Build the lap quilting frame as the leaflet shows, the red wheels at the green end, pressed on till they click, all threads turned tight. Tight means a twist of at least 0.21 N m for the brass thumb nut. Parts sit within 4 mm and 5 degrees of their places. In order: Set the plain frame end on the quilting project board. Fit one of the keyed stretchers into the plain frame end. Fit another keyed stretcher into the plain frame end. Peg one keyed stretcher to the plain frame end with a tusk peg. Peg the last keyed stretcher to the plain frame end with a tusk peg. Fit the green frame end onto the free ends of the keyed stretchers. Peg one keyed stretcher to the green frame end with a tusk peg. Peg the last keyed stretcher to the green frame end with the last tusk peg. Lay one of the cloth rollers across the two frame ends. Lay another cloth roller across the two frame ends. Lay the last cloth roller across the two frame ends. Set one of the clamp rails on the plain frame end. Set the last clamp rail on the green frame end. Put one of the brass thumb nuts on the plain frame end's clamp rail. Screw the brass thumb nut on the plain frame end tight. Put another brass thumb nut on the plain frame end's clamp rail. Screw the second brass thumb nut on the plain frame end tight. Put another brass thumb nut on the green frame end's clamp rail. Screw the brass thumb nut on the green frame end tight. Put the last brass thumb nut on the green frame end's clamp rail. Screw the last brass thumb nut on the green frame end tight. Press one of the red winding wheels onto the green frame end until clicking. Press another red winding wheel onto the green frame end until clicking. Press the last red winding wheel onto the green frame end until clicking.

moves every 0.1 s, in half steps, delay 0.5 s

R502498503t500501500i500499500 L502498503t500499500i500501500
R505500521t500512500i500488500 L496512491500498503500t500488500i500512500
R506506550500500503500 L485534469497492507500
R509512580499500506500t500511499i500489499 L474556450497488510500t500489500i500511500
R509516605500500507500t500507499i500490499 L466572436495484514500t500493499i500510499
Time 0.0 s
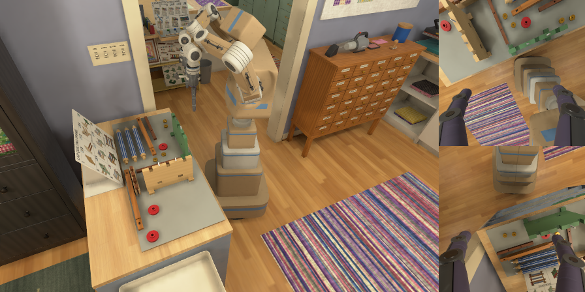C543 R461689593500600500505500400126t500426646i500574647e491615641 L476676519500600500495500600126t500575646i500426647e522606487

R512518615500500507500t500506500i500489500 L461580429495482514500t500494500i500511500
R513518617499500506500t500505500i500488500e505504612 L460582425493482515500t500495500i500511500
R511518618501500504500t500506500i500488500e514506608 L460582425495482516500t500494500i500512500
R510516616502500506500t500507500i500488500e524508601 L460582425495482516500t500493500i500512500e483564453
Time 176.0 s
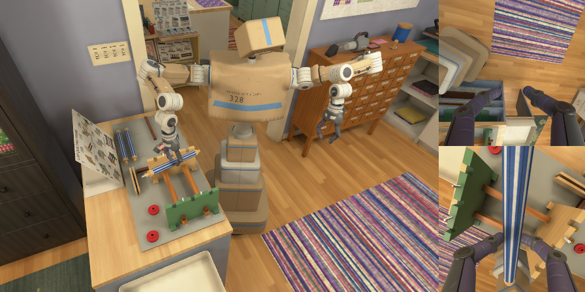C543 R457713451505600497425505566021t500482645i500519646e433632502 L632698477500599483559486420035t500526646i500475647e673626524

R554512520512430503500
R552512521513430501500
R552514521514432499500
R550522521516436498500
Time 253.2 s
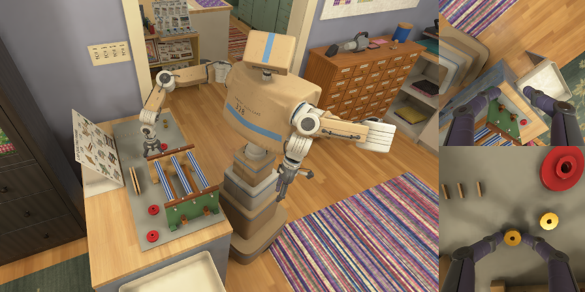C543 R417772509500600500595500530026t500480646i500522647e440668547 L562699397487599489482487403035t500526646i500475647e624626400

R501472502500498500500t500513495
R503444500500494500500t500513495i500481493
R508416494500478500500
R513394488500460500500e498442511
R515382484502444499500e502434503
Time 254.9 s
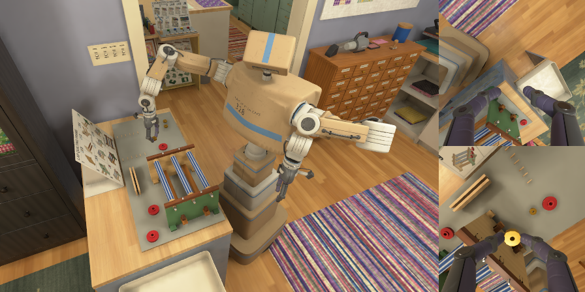C543 R425722499500600500516500599022t500481646i500520646e444635547 L563699397487599489482487403035t500526646i500475647e624626400

R519490479498428501500
R519484479498428501500
R519480482500432500500e512492479
R519478482500430500500e509498479
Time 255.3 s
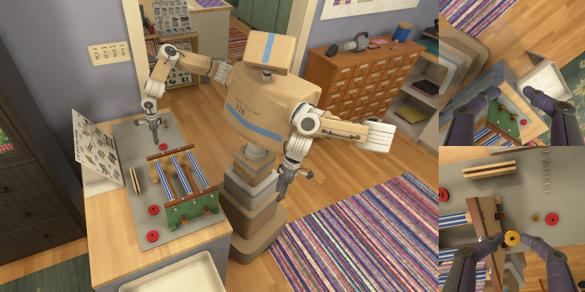C543 R429722494500600500465500594022t500481646i500520646e446633543 L563699397487599489482487403035t500526646i500475647e624626400

R519478482499430498500e512494479
R519488482500434500500e514494478
R515502484500442500500
R510522490500462500500
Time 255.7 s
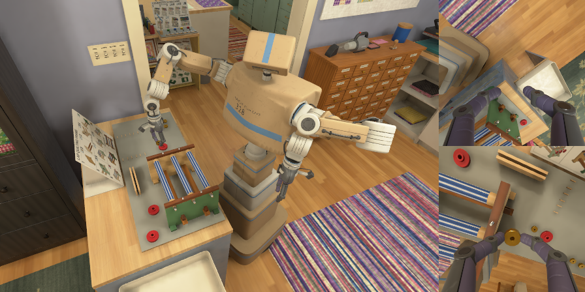C543 R433720490500600500427500569022t500481646i500520646e449630540 L563699397487599489482487403035t500526646i500475647e624626400

R503534498499482498500
R502526503
R501508504
hold
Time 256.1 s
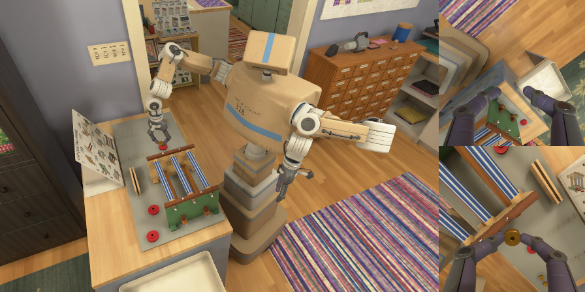C543 R437717485500600500402500520022t500481646i500520646e452629535 L563699397487599489482487403035t500526646i500475647e624626400

hold
hold
hold
R501498504
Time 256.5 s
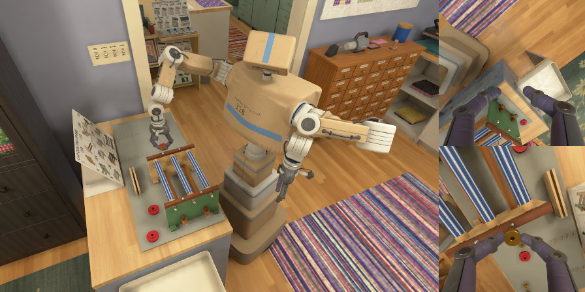C543 R438723483501600500400501507022t500481646i500520646e451631534 L562699397487599489482487403035t500526646i500475647e624626400

hold
R501498504
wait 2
R501498502
R500502497
R499506496501502502500
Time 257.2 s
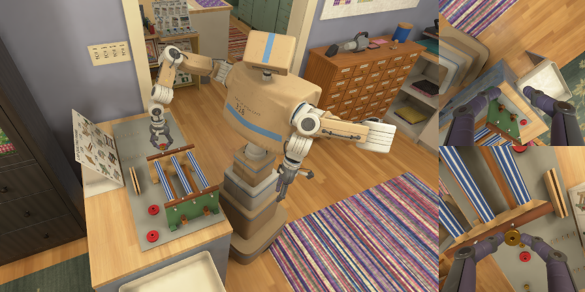C543 R438723484501600500400501508022t500481646i500520646e451632534 L563699397487599489482487403035t500526646i500475647e624626400

R499506496
R501506494500502500500
R502506496
R502508499498502501500
R501508502
R500508503
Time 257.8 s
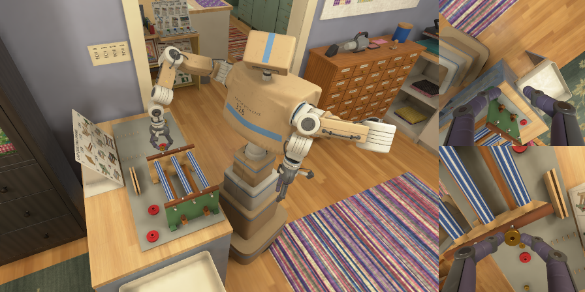C543 R437724483500600500400500508022t500481646i500520646e451632533 L563699397487599489482487403035t500526646i500475647e624626400

R500508503
R500506503
hold
R501496504
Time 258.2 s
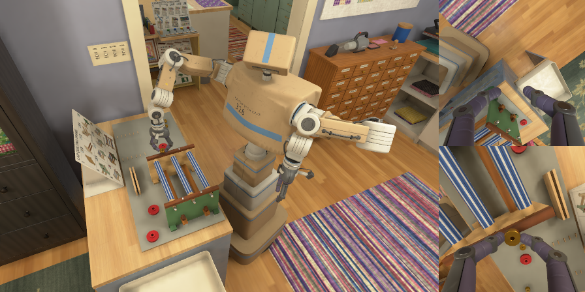C543 R437726481500600500400500510022t500481646i500520646e451634531 L563699397487599489482487403035t500526646i500475647e624626400

hold
hold
hold
hold
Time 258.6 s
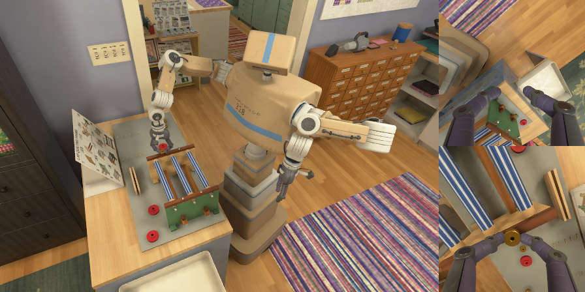C543 R437727481500600500400500510022t500481646i500519646e451635531 L563699397487599489482487403035t500526646i500475647e624626400

hold
R499498506500544500500i500483494
R499498506500590500500t500512496i500484495
R499498506500610500500
R501498504500610500500t500511496i500485495
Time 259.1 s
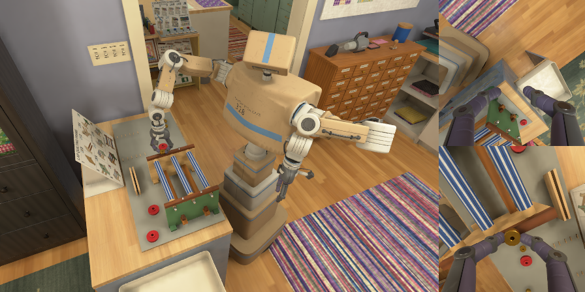C543 R437727481500600500400500510022t500481646i500519646e451635531 L563699397487599489482487403035t500526646i500475647e624626400

R500500503500610500500
R500500503500612500500i500486495
R501500504500612500500e499508498
R501498504500612500500e502500496
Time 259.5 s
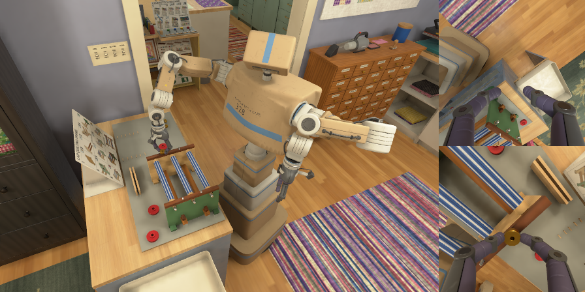C543 R437727481500600500418500557022t500481646i500519646e449637532 L563699397487599489482487403035t500526646i500475647e624626400

R501498504500612500500t500511496e502500496
R501500504500612500500e502500496
R501498504500612500500
R501498504500610500500e503502493
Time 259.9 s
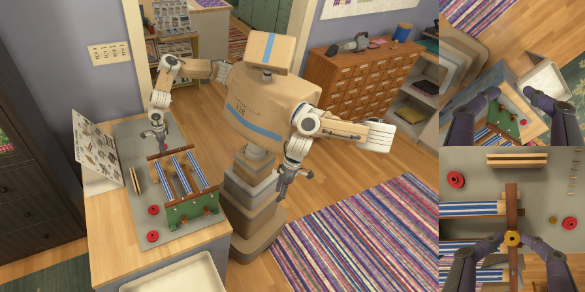C543 R437727481500600500474500596022t500481646i500519646e448641532 L563699397487599489482487403035t500526646i500475647e624626400

R501500504500612500500
R502498503500610500500e503502493
R501498504500612500500e503502493
R501498504500610500500e503502493
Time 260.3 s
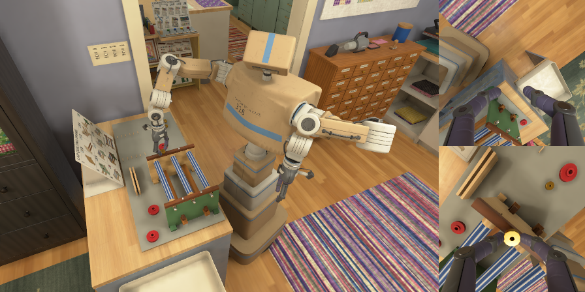C543 R437727481500600500560500580022t500481646i500519646e448641532 L563699397487599489482487403035t500526646i500475647e624626400

R501500504500610500500e502500496
R501500504500610500500
R502498503500612500500e504498495
R501498504499610498500
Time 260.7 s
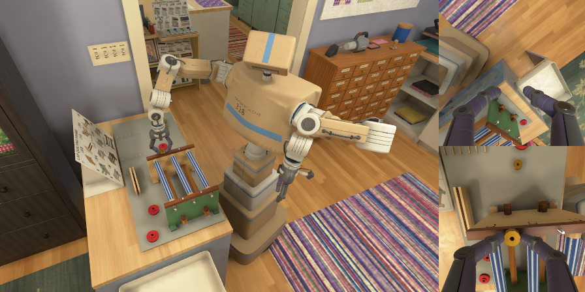C543 R437727481500600500599500511022t500481646i500519646e448641532 L563699397487599489482487403035t500526646i500475647e624626400

R501498504500610500500e502500496
R501498504500612500500e502502496
R502498503500612500500e502500496
R501498504500612500500e502500496
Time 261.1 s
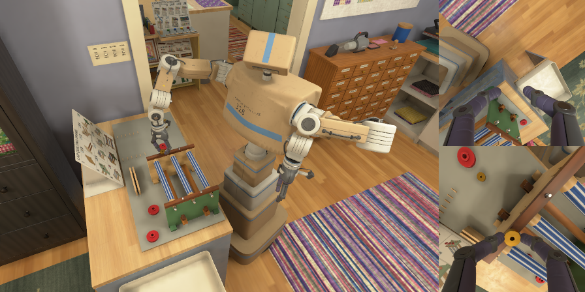C543 R437727481500600500583500445022t500481646i500520646e448641532 L563699397487599489482487403035t500526646i500475647e624626400

R501498504500610500500
R501498504500610500500e500504497
R501498504498612501500e500502497
R501498504498604501500
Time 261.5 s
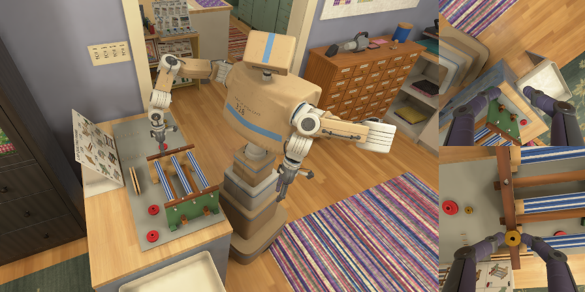C543 R437727481500600500507500400022t500482646i500520646e448641532 L563699397487599489482487403035t500526646i500475647e624626400

R500498503500568500500
hold
R500498503500504500500
hold
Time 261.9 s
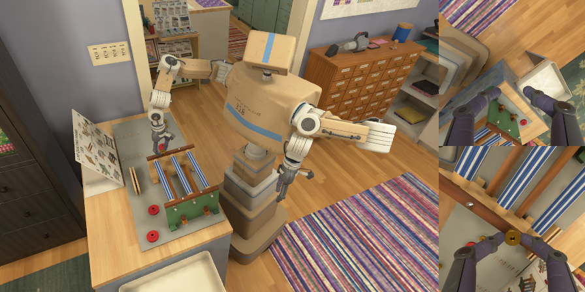C543 R437727482500600500442500419022t500482646i500520646e448641532 L563699397487599489482487403035t500526646i500475647e624626399

Rt500508498i500489497
R501498504500498500500t500503499i500496499
R501498504500488500500t500499500i500501500
R501500504500450500500t500497500i500503500
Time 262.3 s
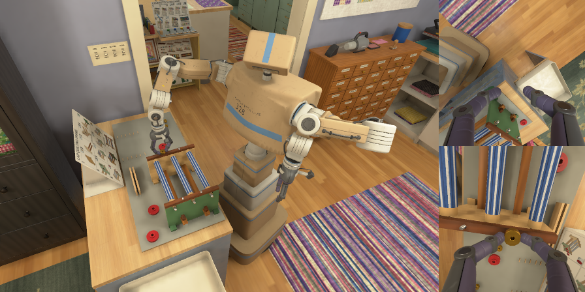C543 R437727481500600500415500448022t500481646i500520646e447642532 L563699397487599489482487403035t500526646i500475647e624626399

R500498503500412500500t500495500i500505500e508486494
R500498503500392500500
R502498503500386500500i500502500e511478495
R502496503499386498500t500498500
R502496503499386498500
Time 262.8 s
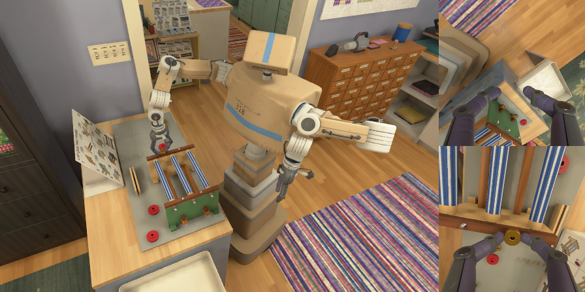C543 R437728482500600500423500436026t500479646i500522647e448642532 L563699397487599489482487403035t500526646i500475647e624626399

R500498503500386500500e504498495
R500498503500384500500
R501498504500388500500e500504497
R502496503500388500500e499506498
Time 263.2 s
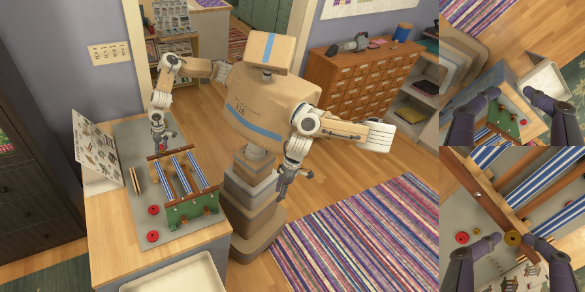C543 R437728482500600500493500400033t500475646i500525647e449637532 L563699397487599489482487403035t500526646i500475647e624626400

R502498503500388500500
R501498502500386500500e501506494
R500498503500388500500
R501498504500388500500e500504497
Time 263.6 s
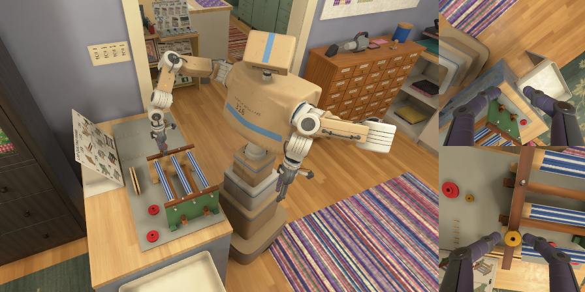C543 R437727481500600500569500428034t500474646i500525647e450636531 L563699397487599489482487403035t500526646i500475647e624626400

R500496503500388500500
R501498504500386500500e500502497
R501496502500386500500e499506498
R501498504500388500500
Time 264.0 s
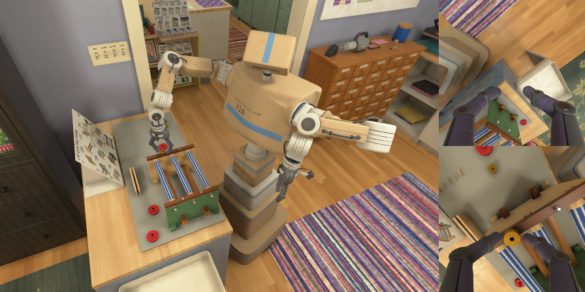C543 R437728481500600500600500492034t500474646i500525647e450636531 L563699397487599489482487403035t500526646i500475647e624626400

R500498503500386500500e500504497
R501496502499384498500
R502498503499388498500e500502497
R501498504498386501500e499504498
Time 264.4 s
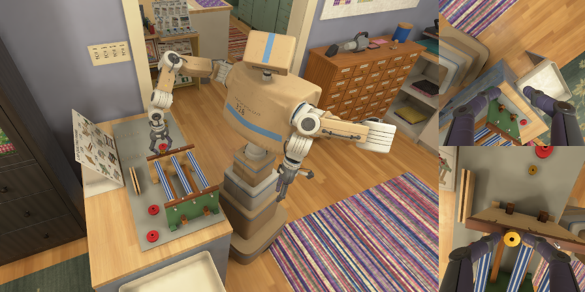C543 R437727482500600500567500574034t500474646i500525647e450637531 L563699397487599489482487403035t500526646i500475647e624626400

R501498504498386501500
R501498502500388500500e503502493
R501496502500386500500e499508496
R500498503500386500500
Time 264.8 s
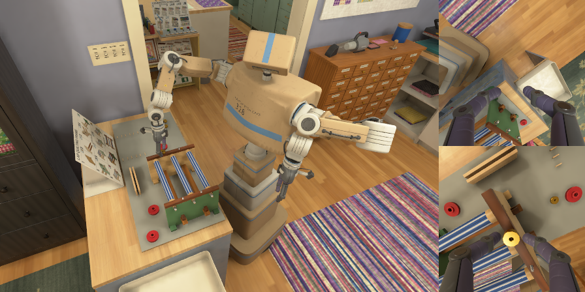C543 R437727481501600500501500600034t500474646i500525647e450636531 L563699397487599489482487403035t500526646i500475647e624626400

R501498504500386500500
R502496503500394500500
R501496504500430500500
R500498503500474500500
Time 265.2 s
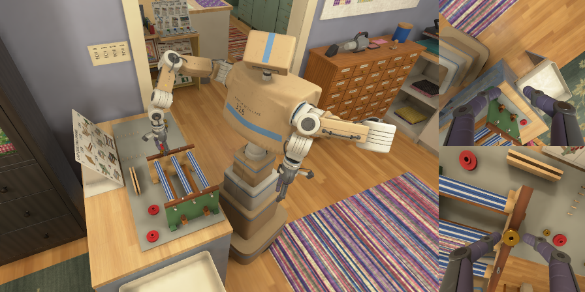C543 R437727481500600500421500561034t500474646i500525647e450636531 L563699397487599489482487403035t500526646i500475647e624626400

hold
hold
Rt500505500i500495500
R502498503500504500500
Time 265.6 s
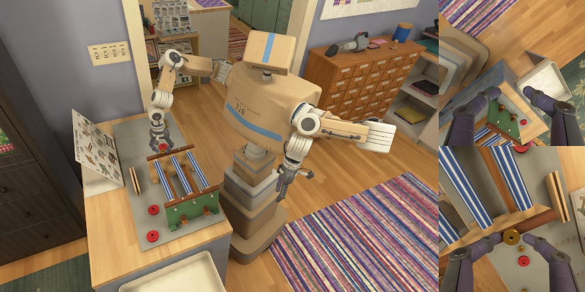C543 R437727481500600500400500496034t500474646i500525647e452633531 L563699397487599489482487403035t500526646i500475647e624626400

R502498503500506500500t500505500i500495500
R500498503500514500500t500506500i500495500
R500498503498550501500t500501500i500495500
R500498503498590501500t500504499i500496499
R501498504500610500500t500507497i500491496
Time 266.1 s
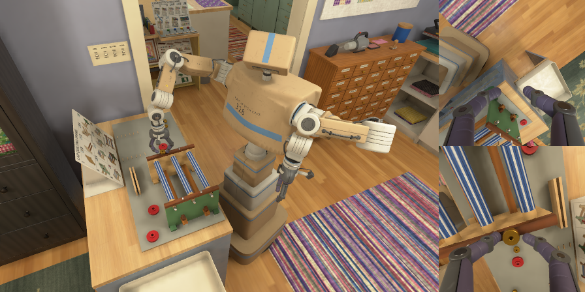C543 R437727481500600500400500494030t500477646i500523647e452634531 L563699397487599489482487403035t500526646i500475647e624626400

R500498503500612500500t500512495i500486494
R500498503500612500500
R500498503500612500500t500512496i500486495
R500496503500614500500e496514501
